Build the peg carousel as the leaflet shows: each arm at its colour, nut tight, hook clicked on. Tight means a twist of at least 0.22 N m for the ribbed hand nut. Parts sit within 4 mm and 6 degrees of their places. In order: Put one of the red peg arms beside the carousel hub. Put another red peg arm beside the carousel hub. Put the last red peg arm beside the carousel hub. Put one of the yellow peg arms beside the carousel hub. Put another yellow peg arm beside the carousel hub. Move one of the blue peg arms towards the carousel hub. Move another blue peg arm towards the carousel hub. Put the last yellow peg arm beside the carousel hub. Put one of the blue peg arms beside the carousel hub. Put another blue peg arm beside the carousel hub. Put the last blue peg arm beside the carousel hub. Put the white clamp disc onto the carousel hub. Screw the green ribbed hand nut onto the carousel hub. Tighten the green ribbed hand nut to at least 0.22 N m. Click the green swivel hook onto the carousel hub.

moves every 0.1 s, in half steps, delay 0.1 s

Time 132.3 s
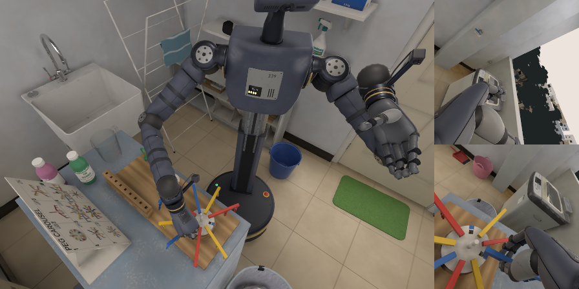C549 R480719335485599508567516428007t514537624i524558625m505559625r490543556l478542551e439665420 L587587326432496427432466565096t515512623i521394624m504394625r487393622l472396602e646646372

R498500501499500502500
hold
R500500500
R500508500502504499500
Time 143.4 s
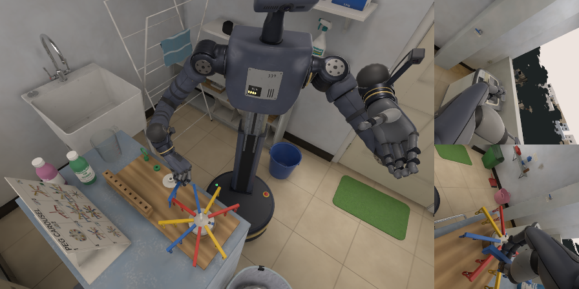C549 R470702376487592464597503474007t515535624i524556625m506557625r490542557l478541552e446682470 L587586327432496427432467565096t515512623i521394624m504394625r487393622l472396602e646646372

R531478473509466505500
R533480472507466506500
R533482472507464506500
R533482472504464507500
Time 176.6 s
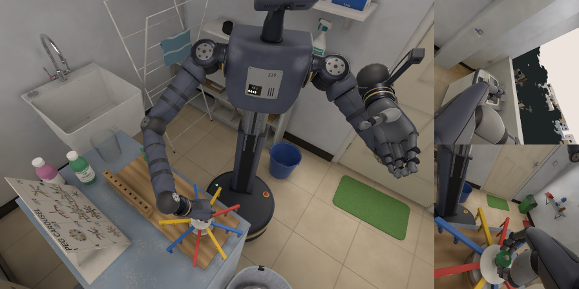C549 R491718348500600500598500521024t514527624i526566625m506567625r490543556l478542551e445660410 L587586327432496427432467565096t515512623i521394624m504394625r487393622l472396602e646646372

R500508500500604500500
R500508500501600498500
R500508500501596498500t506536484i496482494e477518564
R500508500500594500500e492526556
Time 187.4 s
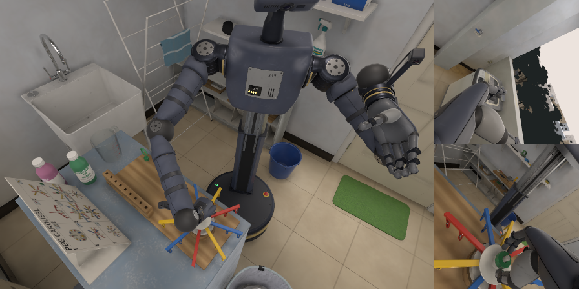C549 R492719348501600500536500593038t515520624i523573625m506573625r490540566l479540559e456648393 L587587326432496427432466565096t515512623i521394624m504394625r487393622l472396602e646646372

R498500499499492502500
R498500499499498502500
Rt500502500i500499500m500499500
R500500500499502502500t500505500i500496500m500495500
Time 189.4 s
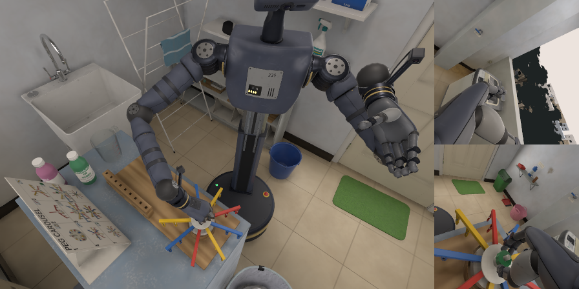C549 R491719348499600500597501477025t516528624i524567625m505568625r490540559l479540553e433650416 L587586327432496427432467565096t515512623i521394624m504394625r487393622l472396602e646646372

R498510499499582502500e476500541
R498510499500578500500e491528545
R500510500500580500500m500482493r499501499l500501499e512566553
R501510498499586502500e534590556
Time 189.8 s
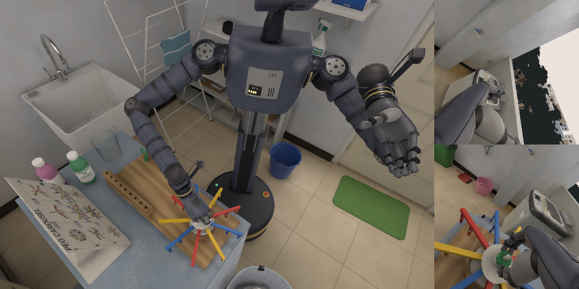C549 R491719349500600501567501426025t515528624i524567625m505567625r490541557l478541552e427652426 L587586327432496427432467565096t515512623i521394624m504394625r487393622l472396602e646646372

R499510498499592502500e546588544
R497510497499598502500
R497510497499604502500
R497510497499606502500
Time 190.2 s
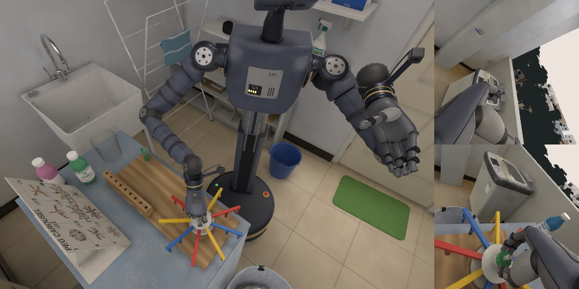C549 R492719349501600500505500400025t514528624i524567625m506568625r490542556l478542551e436669434 L587586327432496427432467565096t515512623i521394624m504394625r487393622l472396602e646646372

R497510497501606502500
R494510498501606502500e598554464
R494510500501606502500e599542458
R494510500501606502500e605530453
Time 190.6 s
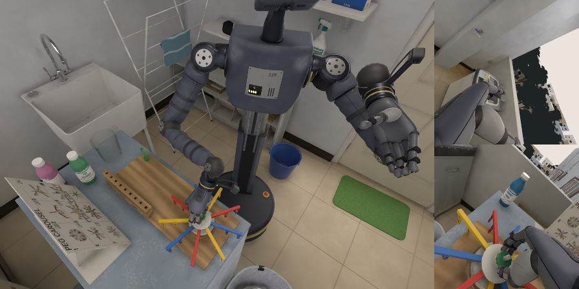C549 R491719348501600499427500432025t514527624i524566625m506567625r490542556l478542551e459684428 L588586327432496427432466565096t515512623i521394624m504394625r487393622l472396602e646646372

R496508501503590503500e591518459
R496508501503550503500
hold
R495508503
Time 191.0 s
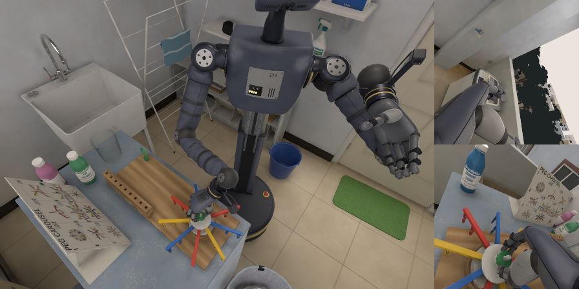C549 R491719348500600499406500467025t514527624i523566625m506567625r490542556l478542551e470686423 L588587326432496427432466565096t515512623i521394624m504394625r487393622l472396602e646646372

hold
R498508501t503523493i499489497m500489496r500501500
R498504501t500504499i500498499m500498499r500501500
R498500501502492501500t500499500i500501500m500501500r500499500
R498500501502478501500t500498500i499503500m500502500r500499500
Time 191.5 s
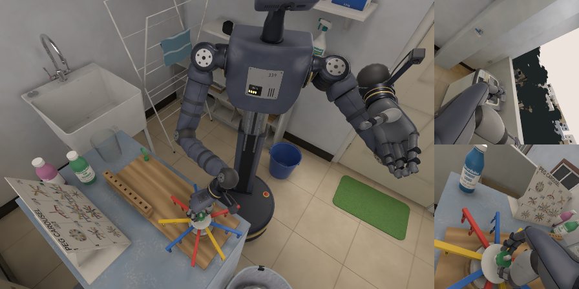C549 R491719348500600499406499467026t514526624i524567625m506568625r490542556l478542551e471686423 L587587327432496427432466565096t515512623i521394624m504394625r487393622l472396602e646646372

R498500501500456500500t500498500i499504500m500503500
R498500501500426500500t500494499i500506500m500506500r500500501l500499501
R498500501500404500500t500495500i500503500r500499504e402470538
R500500500500394500500i500502500m500501500l501498505
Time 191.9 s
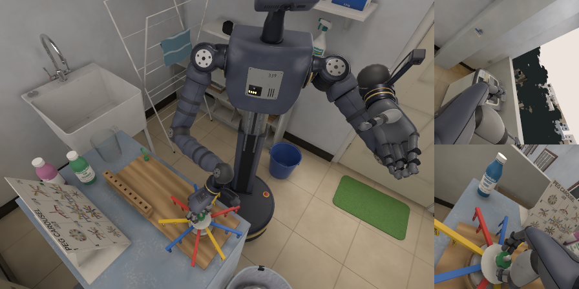C549 R491719348499600500421499438035t514522624i523571625m506572625r490541556l478542551e462685427 L587587326432496427432466565096t515512623i521394624m504394625r487393622l472396602e646646372

R500500500501392498500t501500500m500499500r500499507l501499503
R500498500501392498500l501499505
R502498501501392498500t501502500r500500504l500499504e418428512
R502498501501390498500r500500502l500499504
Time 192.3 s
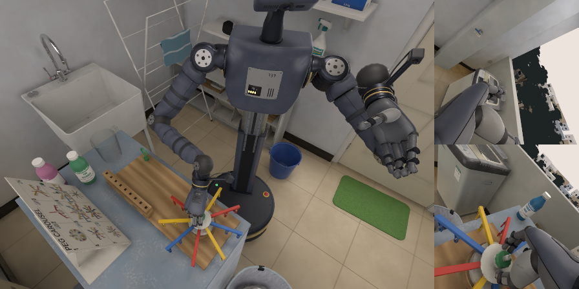C549 R491719349499600501498501400039t515519624i523573625m506573625r490540564l479540557e437671434 L587586327432496427432467565096t515512623i521394624m504394625r487393622l472396602e646646372

R500498500501396498500l500500502e436404469
R499498498499408498500r500500501e450398450
R495498496499420498500e470408446
R494498498501426498500e491436452
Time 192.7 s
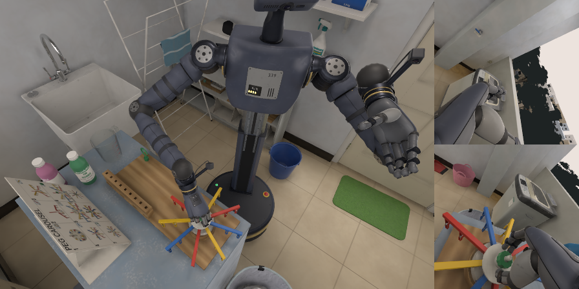C549 R491719349499600501559501419038t515520624i523573625m506573625r490540566l478539559e428656429 L587586327432496427432467565096t515512623i521394624m504394625r487393622l472396602e646646372

R497496497501426498500
R501498498501424498500
R502498499501416498500
R502498499500404500500
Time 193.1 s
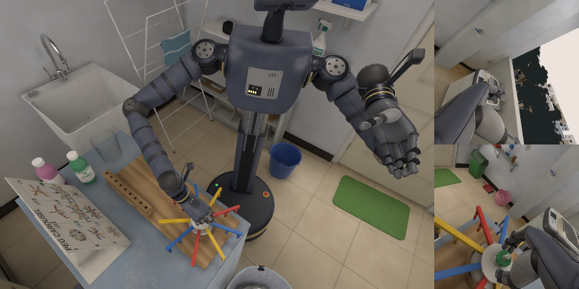C549 R491719348499600500593501462038t515521624i523573625m506573625r490540566l478539559e429648420 L587587327432496427432467565096t515512623i521394624m504394625r487393622l472396602e646646372

R502498499500396500500
R502500499502392501500e569496420
R501500498502392501500
R501498498501392502500
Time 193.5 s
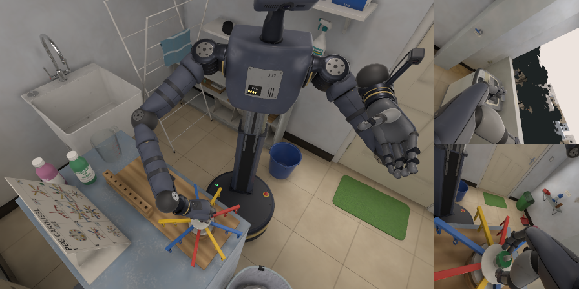C549 R491719348500600500594500535038t515521624i523573625m506573625r490540566l478539559e441650406 L587587326432496427432467565096t515512623i521394624m504394625r487393622l472396602e646646372

R500498500501392502500e581482434
R499500502501392502500
R498498499499420502500
R498498499499462502500
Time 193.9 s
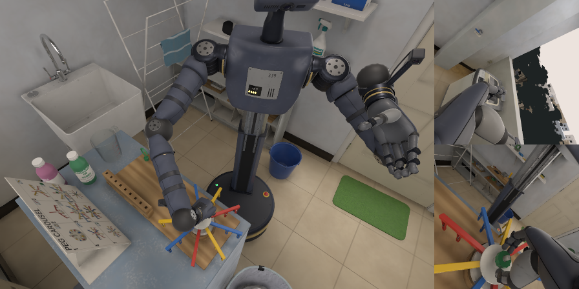C549 R491719348501600500541500591038t515521624i523573625m506573625r490540566l478539559e457647392 L587587326432496427432466565096t515512623i521394624m504394625r487393622l472396602e646646372

hold
hold
hold
hold
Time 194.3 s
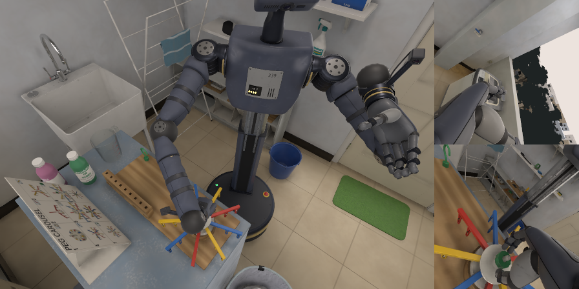C549 R491719348500600500525500597038t515521624i523573625m506573625r490540566l478539559e460646390 L587587327432496427432467565096t515512623i521394624m504394625r487393622l472396602e646646372

R502500499501502502500t500504500i500496500m500496500
R502498501501504502500
R500498500500504500500t500504500i500496500m500496500
R498500499498504499500t500503500i500496500m500496500
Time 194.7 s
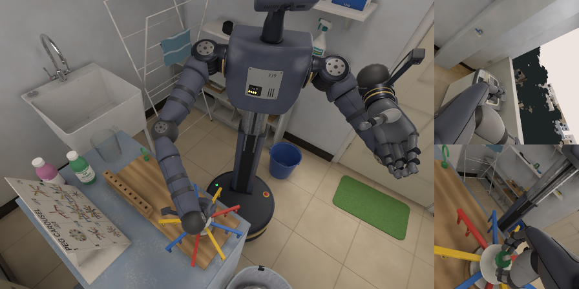C549 R491719348499600501526500596032t515523624i523570625m506570625r490540566l478539559e460646390 L587587326432496427432466565096t515512623i521394624m504394625r487393622l472396602e646646372

R498500501500506500500t500498500i500501500m500496500
R499500502500508500500t500505499i500498499m500498499
R500502500500522500500t502520495i499491498m500492497r500501498l501500498
R500504500500542500500t503528492i499487497m500489496r500500497
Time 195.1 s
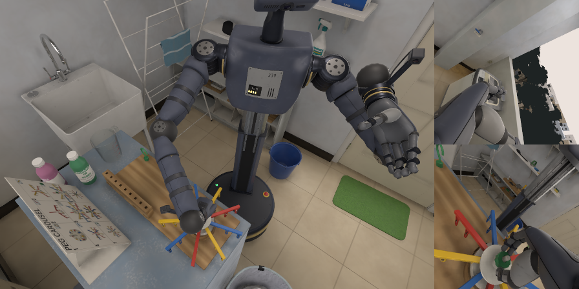C549 R491719348499600500531500595030t515523624i523569625m506567625r490540566l478539559e459646391 L587587327432496427432467565096t515512623i521394624m504394625r487393622l472396602e646646372

R500506500500570500500t503522494i499490498m500491497r500500497l501500497e455508533
R498506501498592499500t503524492i498488497m500489496r500500497
R498508501498604499500t503528490i498486496m499487495r500500497l501500498
R499510502498606499500t504531488i498484495m499486494r500500497l500500498e423512572
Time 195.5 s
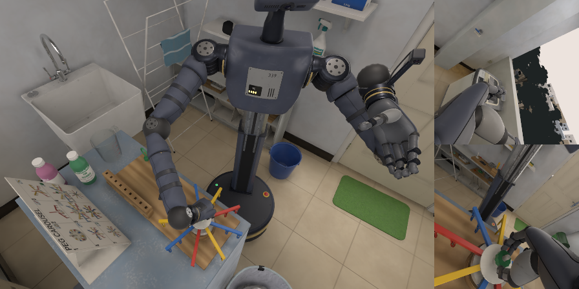C549 R491719348499600500571501571026t515527624i524568625m506567625r490540562l479539556e450648397 L587587326432496427432466565096t515512623i521394624m504394625r487393622l472396602e646646372

R499510502500606500500t505534485i498483494m499484493r500500497l500500498e427504575
R499510502500604500500t505534486l500500498e432502576
R499508502498598499500m500485494r500501497l500501498e443498569
R499508502498590499500l500501498
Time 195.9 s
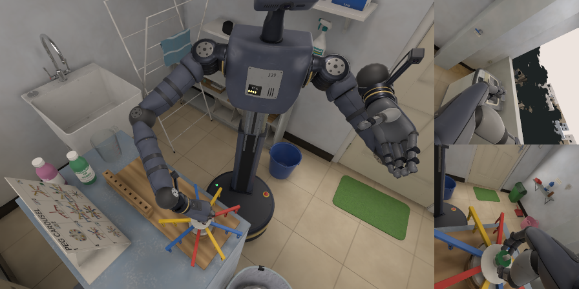C549 R491719348499600501600502491025t515527624i524567625m506566624r490540559l479540553e432649415 L587587327432496427432467565096t515512623i521394624m504394625r487393622l472396602e646646372

R499510502498584499500
R499510502498578499500e478504541
R501510502500576500500r500501499l500501499e494534544
R504510501500578500500e510568553
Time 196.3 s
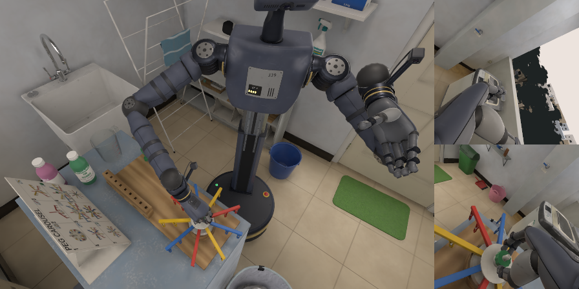C549 R491719348499600500581501442025t515527624i524567624m507566624r490541557l478541552e427648422 L587586327432496427432467565096t515512623i521394624m504394625r487393622l472396602e646646372

R504510501500584500500e532594557
R502510501499590502500r499502499e552604552
R500510500499598502500
R500510500499606502500
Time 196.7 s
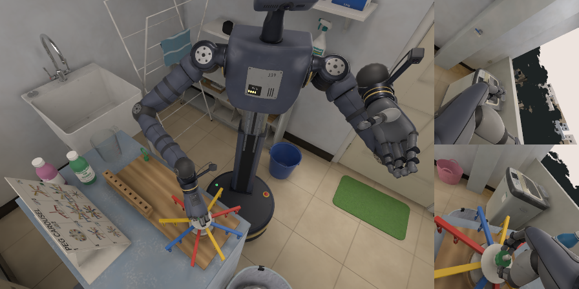C549 R491719348500600501533501406025t515527624i524567624m507567624r490542556l478542551e433665433 L587586327432496427432467565096t515512623i521394624m504394625r487393622l472396602e646646372

R500510500499608502500
R499510498499608502500
R498510499499608502500
R498510499501606504500t506535485e605542459
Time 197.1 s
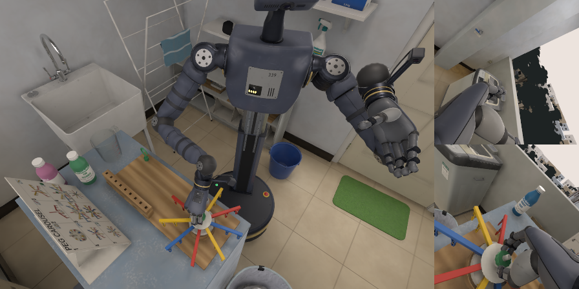C549 R491720348501600500458500409025t515527624i524567624m507566624r490543556l478542551e450680433 L587586327432496427432467565096t515512623i521394624m504394625r487393622l472396602e646646372

R499510498501606502500e606528451
R499510498501590502500e591516458
R498508499501550502500e553506476
R498508499501516502500
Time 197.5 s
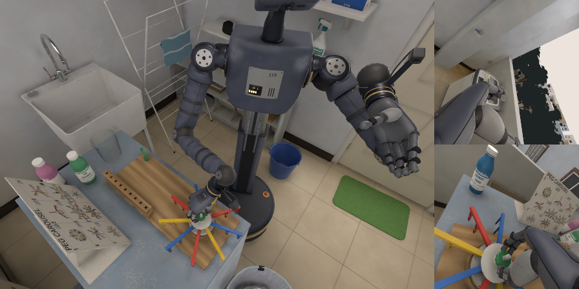C549 R491720348500600499408500461025t515527624i524567624m507566624r490543556l478542551e470687424 L588586327432496427432466565096t515512623i521394624m504394625r487393622l472396602e646646372

hold
hold
Lt502499500i500498499
Lt527482502i501494497m500494499r500498500
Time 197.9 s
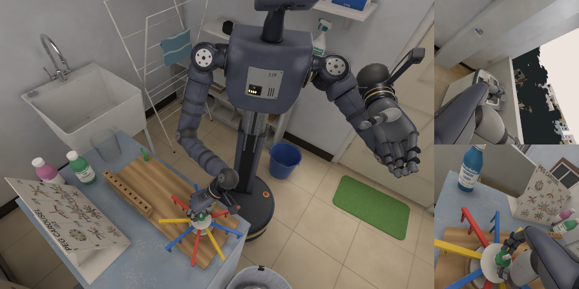C549 R491720349499600499405499468025t515527624i524567624m506566624r490543556l478542551e472687423 L587586327432496427432467565096t515512623i521394624m504394625r487393622l472396602e646646372

Lt554452492i503477487m500480496r499489496l498497498
Lt555425473i505467479m500467488r497476488l495493495
Lt523413456i505468475m500467484r496474484l491486489
Rt507534485 Lt488430459i503480481m500479486r496475481l491485486
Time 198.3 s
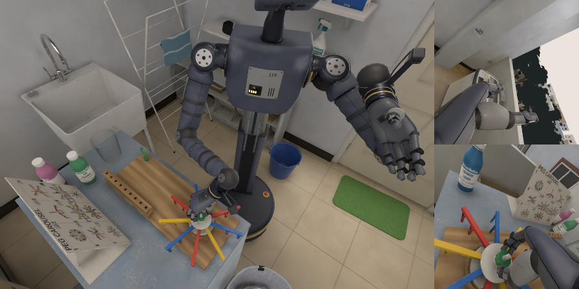C549 R491720349499600500405499468025t515527624i524567624m506566624r490543556l478542551e472687423 L588586327432496427432467565078t570467616i524375615m504372621r486380617l470394601e646646372

Lt477461477i501493492m501490491l493489489
Lt489488493i500500499m501495494
Lt495503504i495516514m500512509r500504503l499498498
Lt494517511i491544525m499558520r502536521l501514510
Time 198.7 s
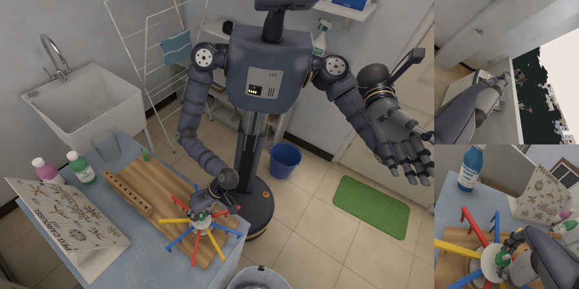C549 R491720349499600500405499468025t516527623i524567624m506566624r490543556l478542551e472687423 L588586327432496427432467565028t560399576i526361602m505350605r482356598l461381590e646646372

Lt485531512i492573521m500595495r505583510l508554514
Lt474541503i497572507m502584459r507593469l515576487
Lt471539494i500544498m503543455r505560448l513559460
Lt479526494r503518459l512524462
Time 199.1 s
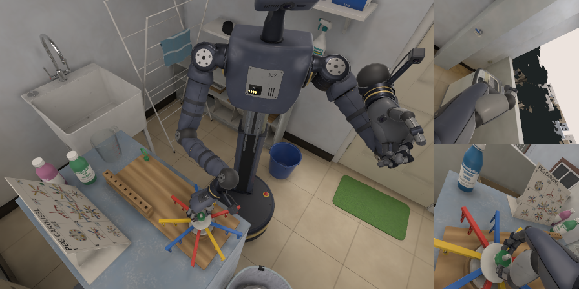C549 R491720349499600500405499468025t517527623i524568624m506566624r490543556l478542551e472687423 L587586327432496427432467565000t544428588i517436628m505446603r487442607l466438601e646646372

Lt488514498i500502499m500502493l504503482
Lt494504498i500502500m500500495r500500496l501501494
R499506498t502522493i498489497m499491497 L493512494499502496500t497502497i500501500m500500496l500499496
R499502498t500504500i500498500m500498500 L480536490495506488500
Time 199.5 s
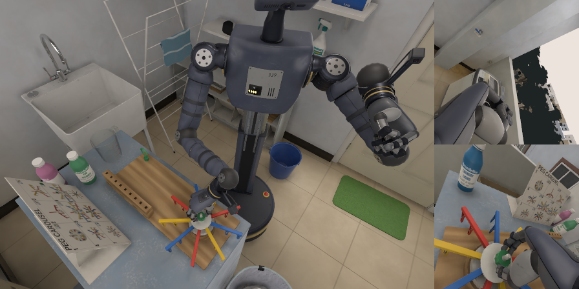C549 R491720349499600500405499468025t517527623i524568624m506566624r490543556l478542551e472687423 L587586327432496427432467565000t522455583i517451625m506456577r490460566l478462562e646646372

R499500498502492501500t500499500i500501500m500501500 L466562486492510479500
R499500498502478501500t500498500i500503500m501503500 L459580484487512471500e527546549
R501502498500456500500t500498499i500504500m500504500 L454588485486514469500e532544555
R498500499500426500500t500497500i500504500m500504500 L453590489487514467500e529538552
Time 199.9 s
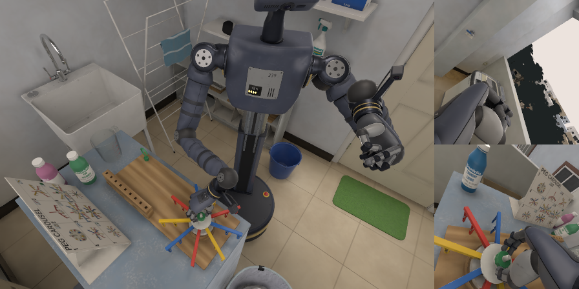C549 R491720348499600500408499461030t516524624i524569625m506568624r490543556l478542551e470687424 L581598324428502431432480571000t521456580i517452625m506456575r490460566l478461560e650654379

R498500501500402500500i500501500m500502500 L454592493487514467500e524532548
R499500504502392499500i500498500 L451592496487514467500e519528543
R499500502502390499500i500498500 L453592497487514467500e514526539
R500498500501390498500t500499500i500500501m500501500r500498504l500499504 L457594498487514467500e510524536
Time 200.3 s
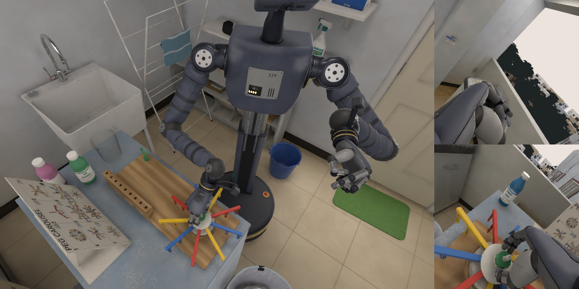C549 R491720348499600501450500414036t516521624i524572625m507571624r490543556l478542551e452682431 L571618323423514438438504579000t521456580i517452625m506456575r490460566l478461560e655661389

R502500501501390498500t499500500i500502500r500499504l500499503 L460596501486516469500e509522534
R502500501501392498500i500502500r500498507l501498506e426424496 L462592508486516469500e506520529
R502498501501398498500m500501500r500500504l501499503e435406471 L463586512488514469500e501518525
R498496499501410496500m500501501r500501503l500500503e449400454 L469578514489512474500e500514523
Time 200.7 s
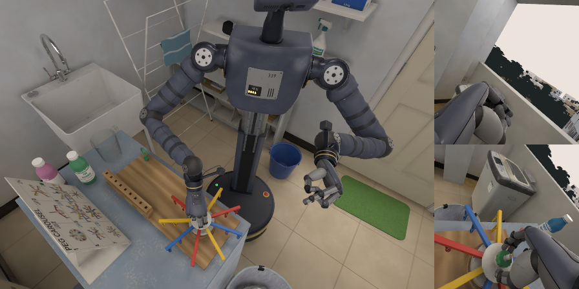C549 R491720349498600501536502407037t516520624i524573625m507572624r490541562l478540556e431662432 L561641324421528446453529583000t521456580i517452625m506456575r490460566l478461560e656667398

R496498499501418496500r500500502l500500502e467408447 L473572515490510476500e501514519
R497500497501422498500r500500502e488432449 L476568518490510476500
R497498497501426498500 L477564521492510479500
R501498498501426498500r500499501l501500501 L481562524492510479500
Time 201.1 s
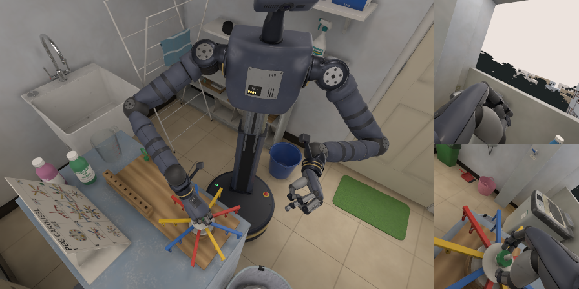C549 R491720349498600501579502439038t515520624i524573625m507573625r490541564l478539558e427649423 L555655327423538449464541584000t521456580i517452625m506456575r490460566l478461560e656669401

R502498501501416498500 L479566531491510474500
R502498501501402498500r500499501 L474576540487514471500e498512520
R501498498501394498500 L468584545486514469500e496514520
R501498496502392501500 L465584548487514467500
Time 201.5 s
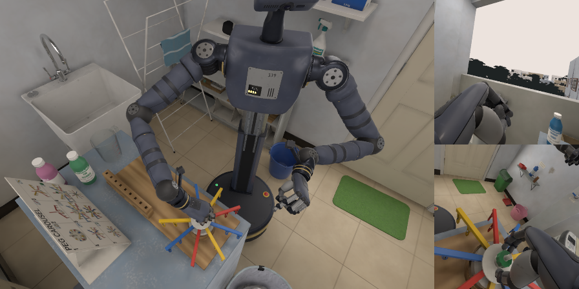C549 R491720349499600500600501496038t515520624i524573625m507573625r490540565l479539559e434650414 L550671334427548452480553583000t521456580i517452625m506456575r490460566l478461560e656672405

R502500499501392502500 L458580551487514467500
R502500501501390502500 L453576555487516467500
R499500502501390502500e579482433 L447572555487516467500
R498500499501390502500 L442568556487514467500
